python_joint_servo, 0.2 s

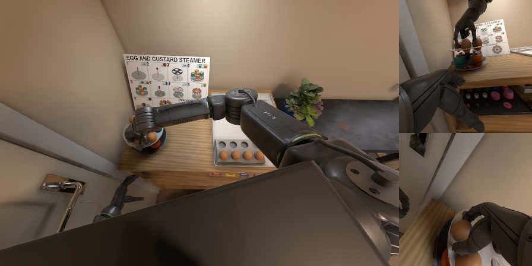R joints 67 6 -91 93 46 -56 36, 431 168 114, 0 0 -100, 51 86 0, 50, tips 12 8 105, 20 71 105, 5 71 106, -8 36 51, -18 33 46. L joints -53 26 6 121 92 -17 -38, 265 218 8, 27 -57 -78, -96 -9 -27, 81, tips 13 10 103, 18 -89 104, 3 -90 105, -11 -90 102, -24 -88 86. Torso joints 798. Base. Head -15 60. Camera 116 -15 631, 48 -13 -87, -26 -97 0
right.servo_j([1.161, 0.099, -1.592, 1.620, 0.798, -0.979, 0.620])
right.gripper.move(0.050)
right.move_thumb(0.012, 0.008, 0.105)
right.move_index(0.020, 0.071, 0.105)
right.move_middle(0.005, 0.071, 0.106)
right.move_ring(-0.008, 0.036, 0.051)
right.move_little(-0.018, 0.033, 0.046)
left.servo_j([-0.926, 0.446, 0.110, 2.105, 1.610, -0.304, -0.664])
left.gripper.move(0.081)
left.move_thumb(0.013, 0.010, 0.103)
left.move_index(0.018, -0.089, 0.104)
left.move_middle(0.003, -0.090, 0.105)
left.move_ring(-0.011, -0.090, 0.102)
left.move_little(-0.024, -0.088, 0.086)
torso.move(0.798)
base.move(0.000, 0.000, 0.000)
head.move(-0.260, 1.047)

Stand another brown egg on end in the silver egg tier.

right.gripper.move(0.051)
right.move_thumb(0.013, 0.008, 0.105)
right.move_middle(0.005, 0.070, 0.106)
right.move_ring(-0.008, 0.033, 0.054)
right.move_little(-0.018, 0.033, 0.047)
